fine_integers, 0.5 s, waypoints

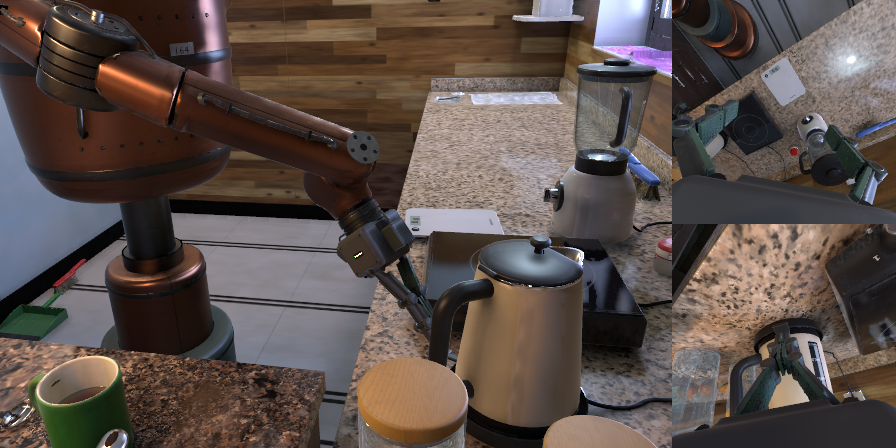R 632 226 910, 60 23 -77, -36 93 0, 0. L 254 629 1341, 0 0 -100, 0 100 0, 138. Camera 1106 -242 1352, -78 50 -38, 55 83 -3
63233,22553,90956,-4464,24122,1623,0,25375,62878,134083,-1,-31412,5,13800

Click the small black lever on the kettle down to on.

63288,22493,88934,-4449,24058,1658,5,25405,62814,134094,-7,-31415,2,13800
